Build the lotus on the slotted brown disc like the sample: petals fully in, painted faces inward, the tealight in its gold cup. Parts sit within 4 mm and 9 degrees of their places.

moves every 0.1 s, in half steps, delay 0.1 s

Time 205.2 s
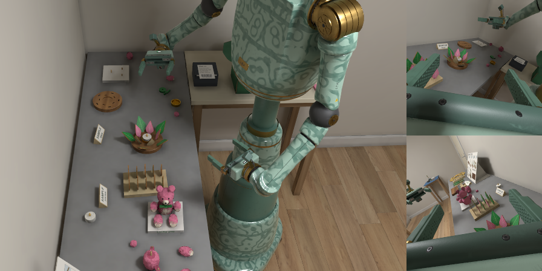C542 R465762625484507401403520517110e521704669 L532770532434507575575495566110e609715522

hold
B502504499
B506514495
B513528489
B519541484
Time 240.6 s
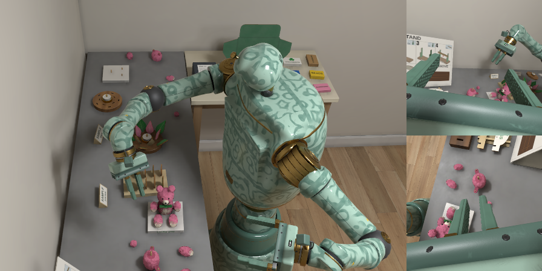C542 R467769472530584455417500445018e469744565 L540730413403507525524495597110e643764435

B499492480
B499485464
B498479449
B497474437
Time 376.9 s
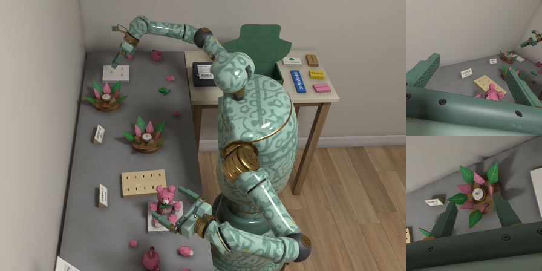C542 R414788672446576464486534593060e515759696 L488760463421507561561495579110e593791448

done
